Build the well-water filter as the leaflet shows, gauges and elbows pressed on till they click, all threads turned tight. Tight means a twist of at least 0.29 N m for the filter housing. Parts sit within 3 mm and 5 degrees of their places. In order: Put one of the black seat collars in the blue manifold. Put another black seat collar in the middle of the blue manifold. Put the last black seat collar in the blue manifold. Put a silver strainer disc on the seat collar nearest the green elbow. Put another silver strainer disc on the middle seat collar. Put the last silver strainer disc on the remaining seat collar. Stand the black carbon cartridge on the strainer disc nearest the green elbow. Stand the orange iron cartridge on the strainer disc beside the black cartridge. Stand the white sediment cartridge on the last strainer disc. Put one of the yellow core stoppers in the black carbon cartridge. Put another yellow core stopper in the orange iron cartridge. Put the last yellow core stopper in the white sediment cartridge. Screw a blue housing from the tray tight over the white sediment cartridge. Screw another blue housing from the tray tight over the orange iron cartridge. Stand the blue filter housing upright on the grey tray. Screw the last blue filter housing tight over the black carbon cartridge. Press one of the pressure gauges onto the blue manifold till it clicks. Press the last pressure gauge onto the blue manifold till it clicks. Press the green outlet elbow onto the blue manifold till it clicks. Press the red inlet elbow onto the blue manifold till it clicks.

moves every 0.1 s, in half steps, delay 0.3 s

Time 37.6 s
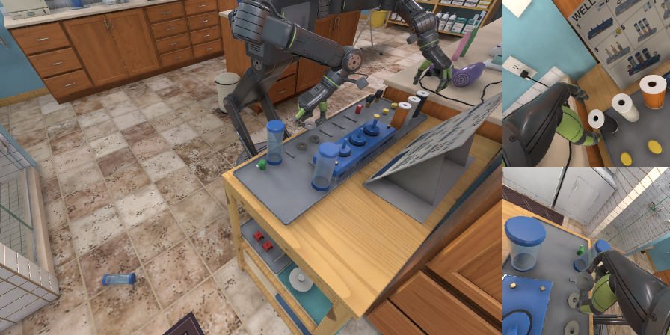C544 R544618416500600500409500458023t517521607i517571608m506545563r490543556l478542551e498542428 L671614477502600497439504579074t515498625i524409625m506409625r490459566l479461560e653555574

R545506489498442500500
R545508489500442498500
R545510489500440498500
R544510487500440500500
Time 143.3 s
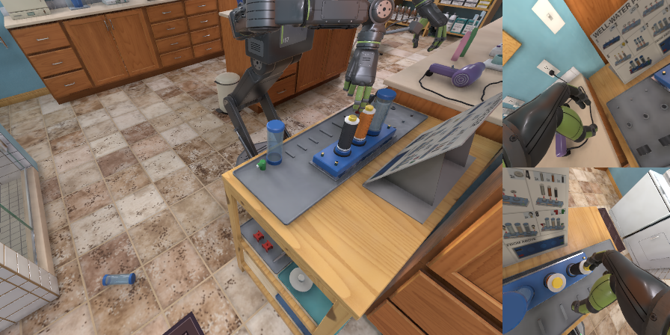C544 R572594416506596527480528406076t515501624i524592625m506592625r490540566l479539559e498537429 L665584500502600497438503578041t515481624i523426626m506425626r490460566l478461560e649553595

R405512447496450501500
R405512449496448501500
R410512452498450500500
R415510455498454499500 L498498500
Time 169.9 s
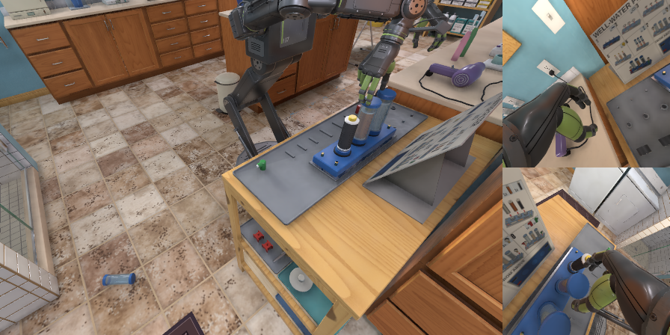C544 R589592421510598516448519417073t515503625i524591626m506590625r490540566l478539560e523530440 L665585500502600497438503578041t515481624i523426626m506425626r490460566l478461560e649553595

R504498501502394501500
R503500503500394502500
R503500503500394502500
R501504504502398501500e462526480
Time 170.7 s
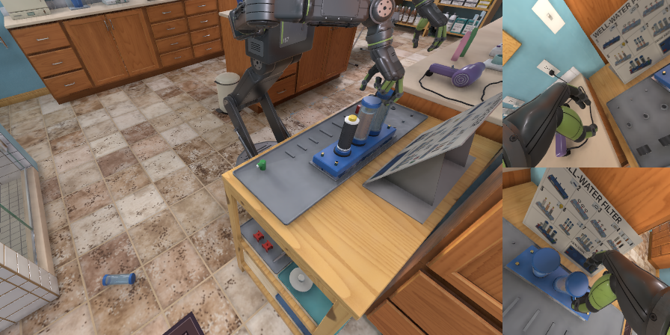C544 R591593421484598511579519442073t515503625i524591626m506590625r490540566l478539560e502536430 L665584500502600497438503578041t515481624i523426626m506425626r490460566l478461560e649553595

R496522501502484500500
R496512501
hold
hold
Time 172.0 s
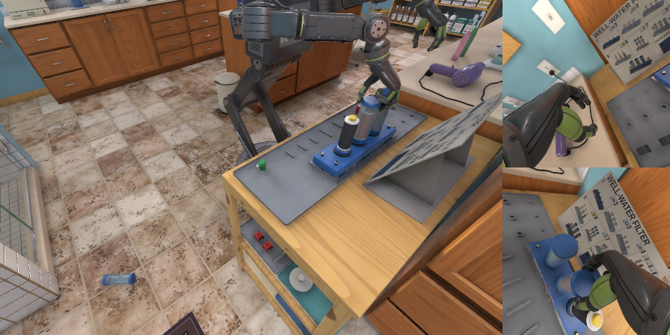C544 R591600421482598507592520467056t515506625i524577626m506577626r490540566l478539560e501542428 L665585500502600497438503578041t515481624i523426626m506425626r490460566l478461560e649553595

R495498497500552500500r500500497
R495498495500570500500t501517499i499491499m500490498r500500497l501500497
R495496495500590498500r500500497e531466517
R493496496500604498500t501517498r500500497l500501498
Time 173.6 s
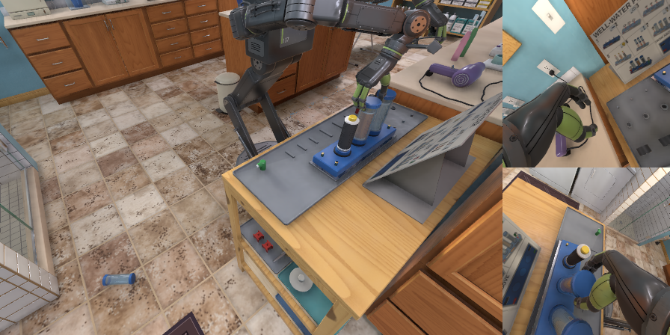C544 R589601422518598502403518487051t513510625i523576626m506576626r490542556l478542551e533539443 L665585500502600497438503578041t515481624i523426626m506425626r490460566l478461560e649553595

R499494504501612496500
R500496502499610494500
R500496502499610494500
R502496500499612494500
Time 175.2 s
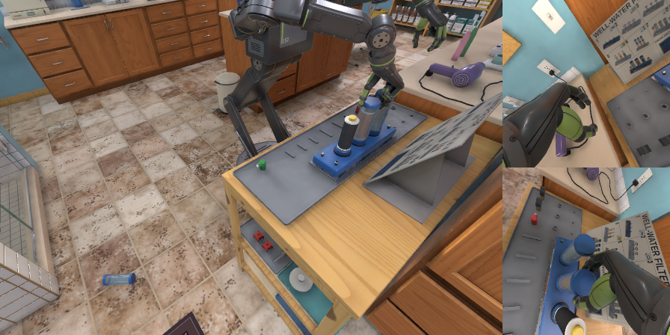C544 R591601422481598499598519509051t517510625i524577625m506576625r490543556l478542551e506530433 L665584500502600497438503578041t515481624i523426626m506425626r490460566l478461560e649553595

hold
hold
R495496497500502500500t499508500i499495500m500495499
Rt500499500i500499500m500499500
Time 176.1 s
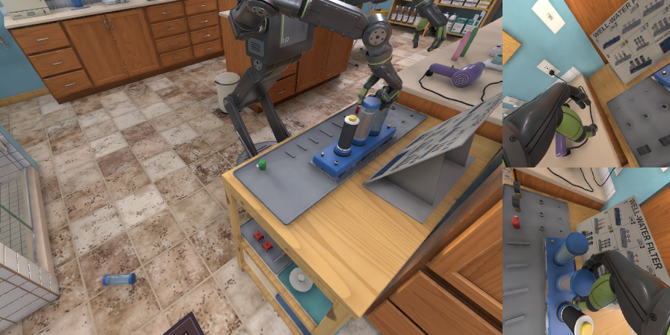C544 R591601422481598500598519500057t516507625i525580625m506579626r490543556l478542551e505527435 L665585500502600497438503578041t515481624i523426626m506425626r490460566l478461560e649553595

R497456505500492500500r500499503l500499503
R497464505500478500500t500502500r500500502l500500502
R497478505500460500500r500500502l500501503
R497492505500440502500r500500502
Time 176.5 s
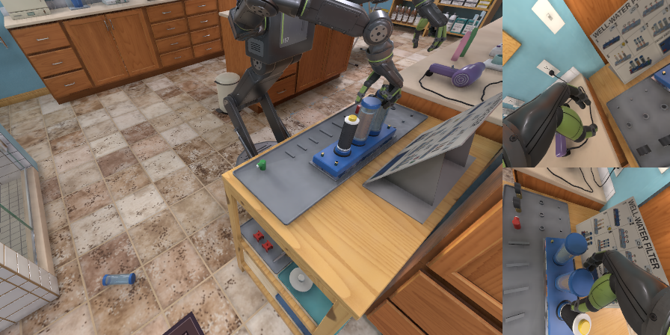C544 R591597422481598500598519502074t515501625i524591625m506591626r490541560l479539555e505526435 L665585500502600497438503578041t515481624i523426626m506425626r490460566l478461560e649553595

R497498505500422502500r500500502l501500503
R496498507500408502500r500500502l500500501
R493498506500396502500r500500502l500500501
R493498506500392502500r500500502l500500501
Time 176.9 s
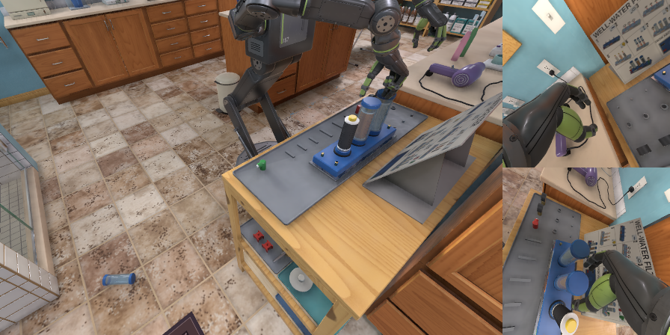C544 R590593422482598492591520537073t515503625i524590626m506591626r490541563l478540558e508532433 L665584500502600497438503578041t515481624i523426626m506425626r490460566l478461560e649553595

R491498506500392502500
R491498504500394502500r500499501
R490498502499392502500
R490498500499392502500
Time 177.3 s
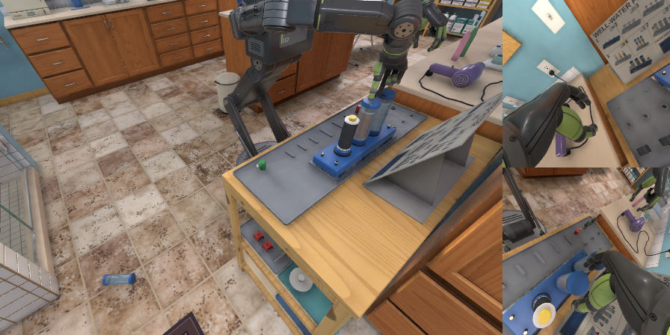C544 R590593423493598482538519591073t515503625i524590626m506591626r490541565l478539559e521540435 L665585500502600497438503578041t515481624i523426626m506425626r490460566l478461560e649553595

R491496498499394502500
R491496496497394503500
R490496494497392503500e524482523
R492498494499392504500
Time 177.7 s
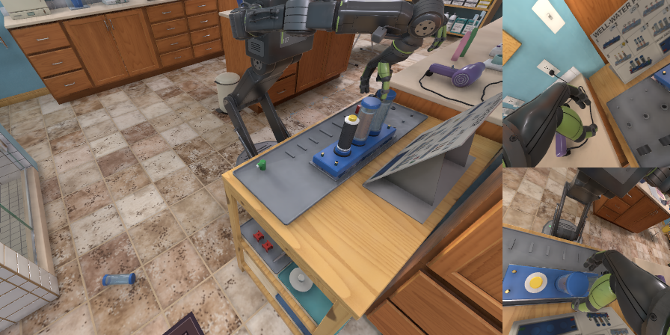C544 R589593423509598483459519589073t515503625i524590626m506591626r490540566l478539560e534543443 L665585500502600497438503578041t515481624i523426626m506425626r490460566l478461560e649553595

R494498493499394502500
R496498493499394502500
R496498493499394502500
R499498494500394502500
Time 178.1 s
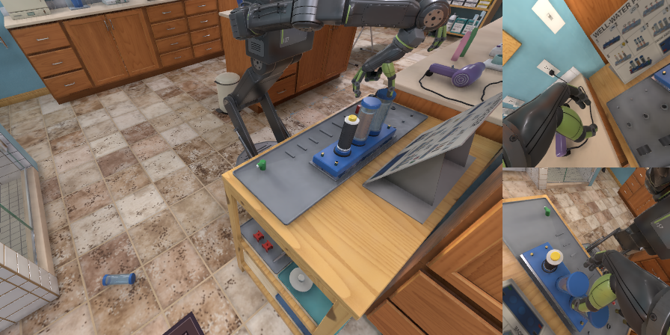C544 R589593422518598495407519531073t515503625i524590626m506591626r490540566l478539560e535538445 L665584500502600497438503578041t515481624i523426626m506425626r490460566l478461560e649553595

R499498494500394502500
R501498496500392502500
R501498496500394502500
R501498498500394502500e448486480
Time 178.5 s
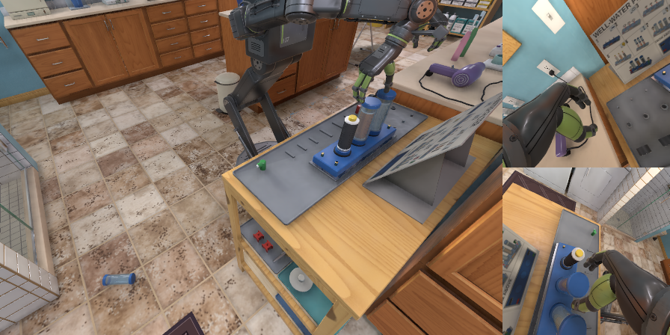C544 R589593421517598509414519453073t515503625i524590626m506591626r490540566l478539560e527533441 L665585500502600497438503578041t515481624i523426626m506425626r490460566l478461560e649553595

R504498499500394502500
R504500501500394502500
R502500501500394502500
R503500503500392502500
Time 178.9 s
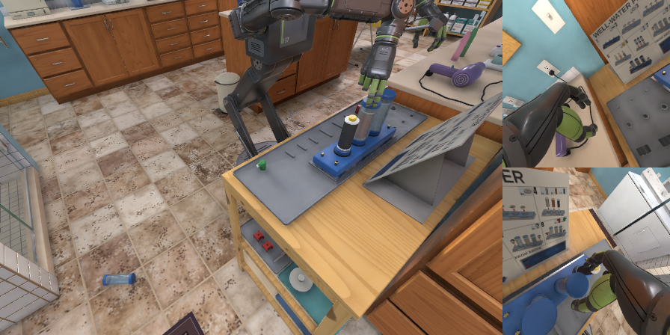C544 R589593421504598519476519405073t515503625i524590626m506591626r490540566l478539560e516530437 L665585500502600497438503578041t515481624i523426626m506425626r490460566l478461560e649553595

R503500505502396501500
R501506504502404500500
R499516504502414500500e476530485
R499528504500432500500
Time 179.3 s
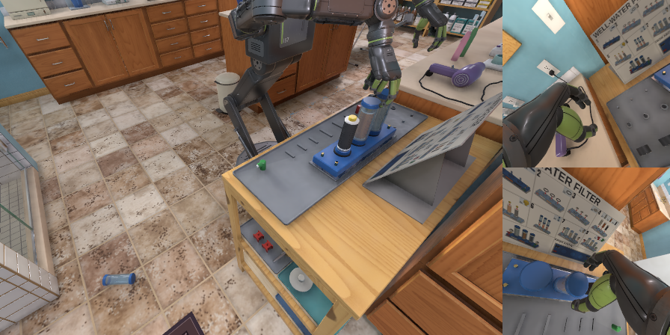C544 R590593421489598516553519418073t515503625i524590626m506591626r490540566l478539560e505534431 L665584500502600497438503578041t515481624i523426626m506425626r490460566l478461560e649553595

R499534502500452500500
R498528500502474500500
R498516500
R496506501
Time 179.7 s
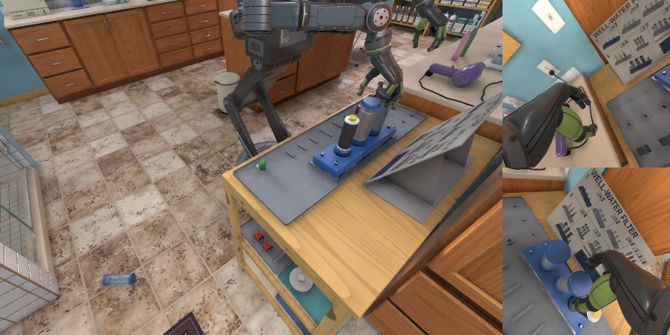C544 R591597422482598507590519461073t515503625i524590626m506591626r490540566l478539560e501541429 L665584500502600497438503578041t515481624i523426626m506425626r490460566l478461560e649553595

hold
hold
hold
R498498500500502500500t500503500i500495500m500494500
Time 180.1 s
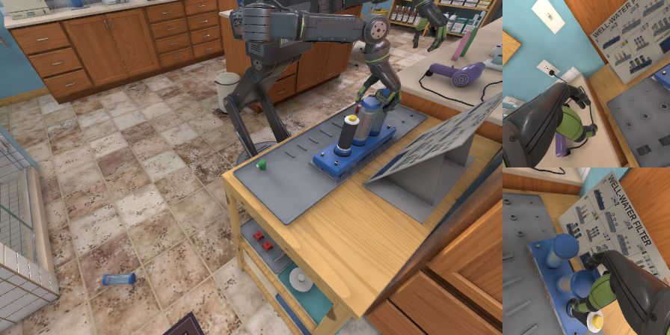C544 R591601421482598507593519468073t515503625i524590626m506591626r490540566l478539560e501543428 L665585500502600497438503578041t515481624i523426626m506425626r490460566l478461560e649553595

Rt500509500i500489500m500488500
R496498501t499509500i500489500m500488500
Rt499509500i500490500
Rt500496500i500495500m500494500
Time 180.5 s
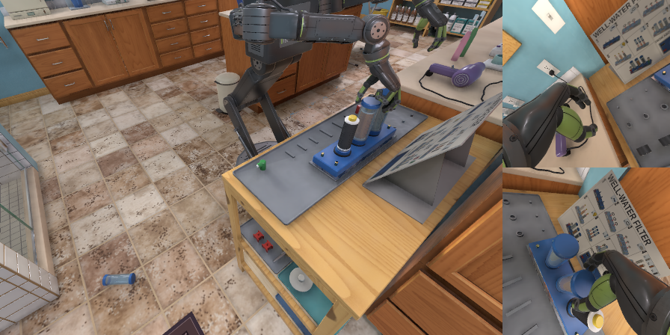C544 R591601422482598507592519467063t516506625i524585626m506585626r490540566l478539560e501543428 L665585500502600497438503578041t515481624i523426626m506425626r490460566l478461560e649553595

R498498499500504500500t500501499i500499499m500497499
R498498499500514500500t500511499i499495499m500494498r500501498l501500498
R496498499500526498500t501521498i499491499m500491497r500500497
R495496497500544498500t501523498i499490499m500490497r500500497l501500497
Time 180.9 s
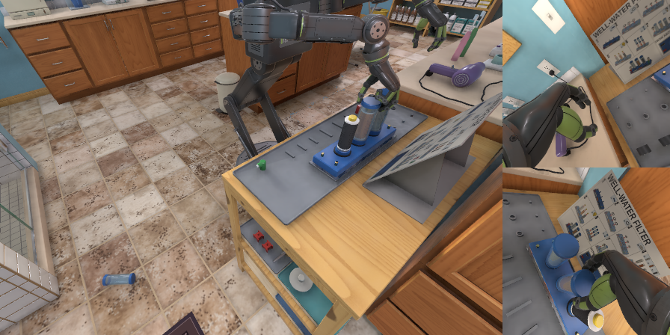C544 R591601422482598507592520466055t515507625i524578625m506577626r490540566l478539560e501543428 L665585500502600497438503578041t515481624i523426626m506425626r490460566l478461560e649553595

R495496495498562500500t502524497i499487498m500487497r500500497
R495498495498578500500m499486497r500500497l501500498
R493496496500590498500r500500497l500500498
R491496496500594498500r500500497l500500498
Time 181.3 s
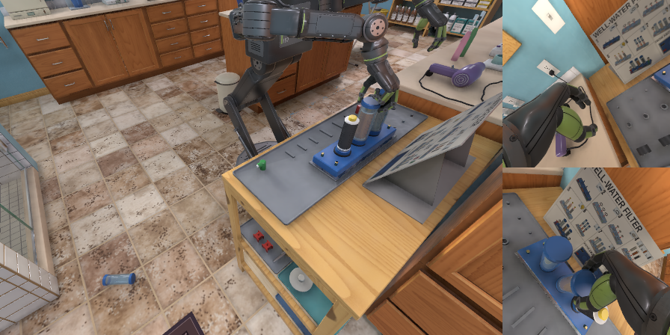C544 R590601421485598512576519439051t515510625i524576625m507576625r490540562l479539557e503540429 L664584500502600497438503578041t515481624i523426626m506425626r490460566l478461560e649553595

R491496496500594498500e550480521
R491496498500588498500t501525496r500501497l500501498
R492496500500580500500
R494496499500570500500
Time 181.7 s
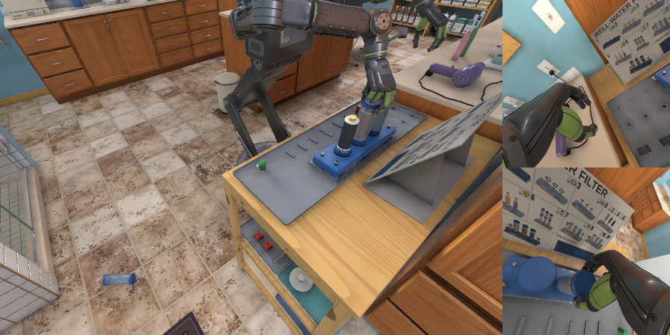C544 R590601421496598519519519404051t515509625i524575625m506575626r490540559l479540554e511535433 L665585500502600497438503578041t515481624i523426626m506425626r490460566l478461560e649553595

R494496499500558498500m500488496r500501499l500501498
R492494500500550498500
R492494502500542500500t506525497r499501499
R494494501500536500500
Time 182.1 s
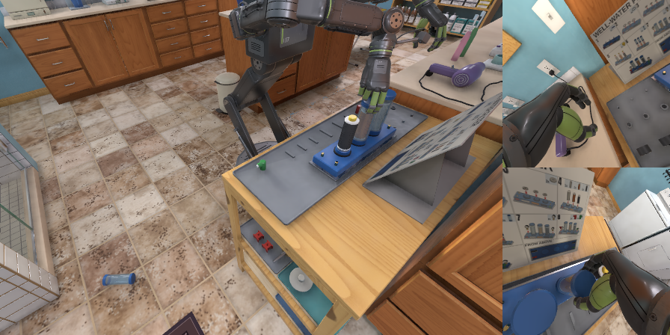C544 R590601421507598518467519408051t512509624i524575625m506575626r490541557l478541552e519535436 L665585500502600497438503578041t515481624i523426626m506425626r490460566l478461560e649553595

R494494501500530500500t510525497i498490498m499487496r499502499
R494494501502524500500
R494494499502518500500t513525497r500501500
Rt515525497i497489498
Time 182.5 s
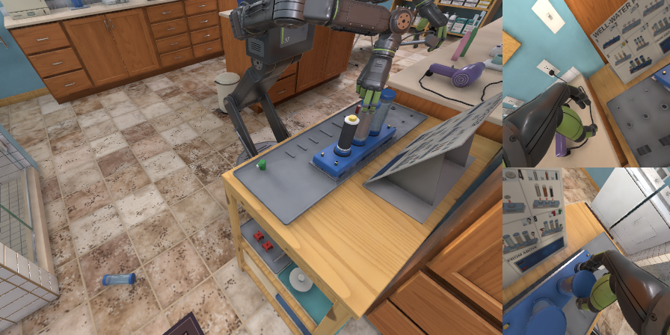C544 R589601421511598515443518420050t508510624i525574625m507576625r490542556l478541551e523536438 L665585500502600497438503578041t515481624i523426626m506425626r490460566l478461560e649553595

hold
Rt517525497
hold
Rt513519499i497492499m499491498
R496496499502506500500t504507500i499497499m500497499
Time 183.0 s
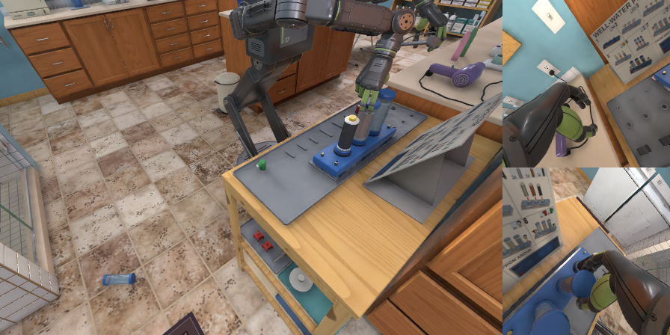C544 R589601421511598514438518423050t509510624i525574625m506575625r490543556l478541551e524536438 L665585500502600497438503578041t515481624i523426626m506425626r490460566l478461560e649553595

Rt499499500i500501500m500501500
R498496499502506500500t500497500i500503500m500503500
R498494500t500496500i500505500m500505500
Rt504488500i499517500m500516500r500498503l500499504
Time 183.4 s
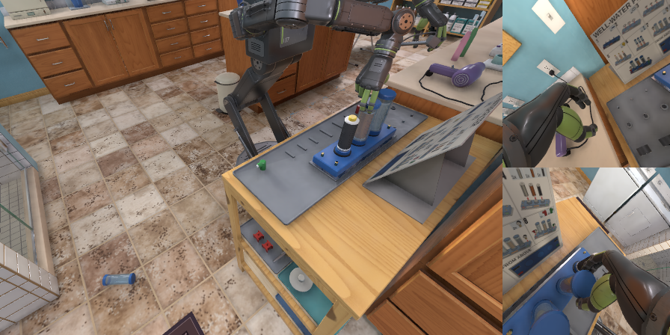C544 R589601421512598514438518424051t508509624i525575625m506575625r490543556l478541551e524536438 L665585500502600497438503578041t515481624i523426626m506425626r490460566l478461560e649553595

R496490501t506489500r500499503l500499503
R496470501t505498500r500498506l501498506
R488454501500498500500t503504500i499502500r500500504l501500503
R452458499498492500500r500500504l500500503
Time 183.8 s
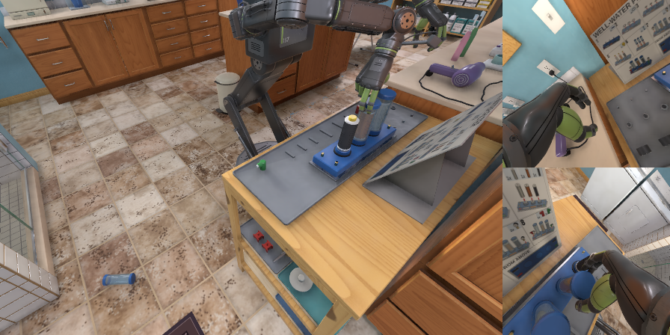C544 R589601421512598515436519426073t510499624i525587626m506587625r490542558l478541553e524536438 L665585500502600497438503578041t515481624i523426626m506425626r490460566l478461560e649553595

R415470496498486500500r500500502l500500502
R395480493498484500500r500500502e397472474
R391486492499482502500t501500500r500500502
R391488494499482502500l501500501
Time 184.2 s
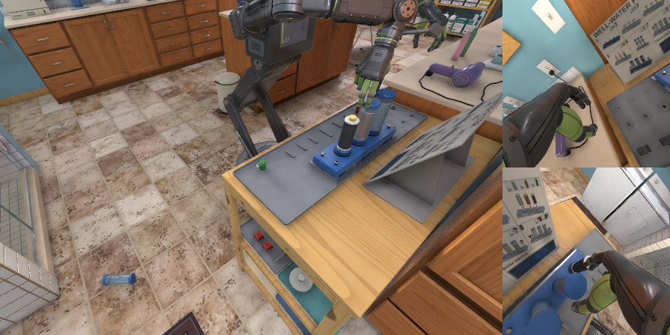C544 R582593421511598514439518423076t514501624i524592626m506592625r490541563l478540557e513530436 L665585500502600497438503578041t515481624i523426626m506425626r490460566l478461560e649553595

R392488496499482502500r500499501
R392486496497482503500r500499501
R391486494497482505500
R391488494499482504500
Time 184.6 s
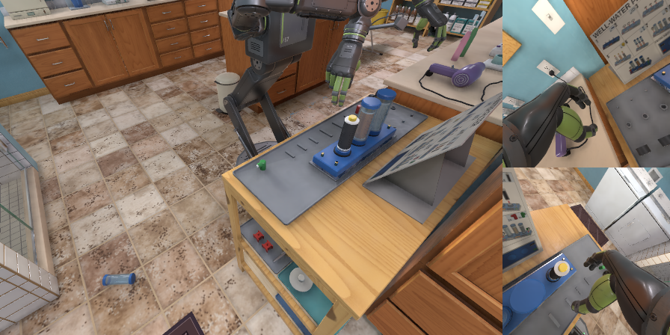C544 R559589419509599513450516415076t515501624i524592626m506592625r490541565l479539559e488527432 L664584500502600497438503578041t515481624i523426626m506425626r490460566l478461560e649553595

R391488494499482502500
R391488494499482502500
R391486494499482502500
R394486495499482502500
